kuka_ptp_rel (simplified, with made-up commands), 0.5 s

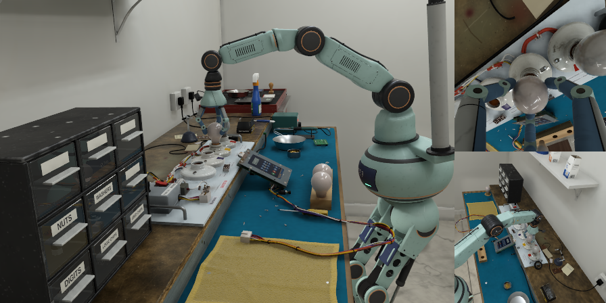R joints 5 44 54 1 75 168, 633 -58 1034, 0 0 -100, -99 -11 0, 56, tips 0 -35 146, 31 18 146, -32 18 146. Torso joints 286. Base. Camera 778 1515 1385, -11 -96 -27, -99 13 -4

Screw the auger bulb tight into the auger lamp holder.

PTP_REL {A1 0.00, A2 -0.23, A3 0.41, A4 -0.11, A5 -0.31, A6 -20.97}
GRIP(65.7)
SET_thumb({thumb_x 0.0, thumb_y -8.4, thumb_z 1.1})
SET_index({index_x 8.6, index_y 5.1, index_z 1.2})
SET_middle({middle_x -8.4, middle_y 5.7, middle_z 1.1})
